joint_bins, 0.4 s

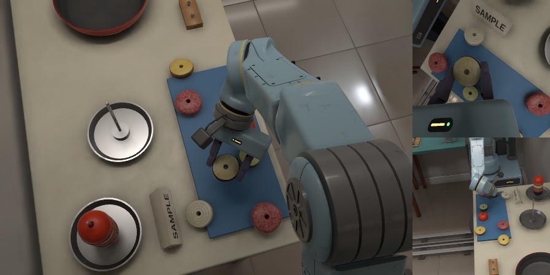R joints 7 37 2 96 -7 96 -2, 504 30 92, -47 44 -77, 68 73 0, 48. Torso joints 475. Camera 301 118 778, 34 -12 -93, -27 -96 2

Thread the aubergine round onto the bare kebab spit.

114 125 119 111 168 124 181 156 128
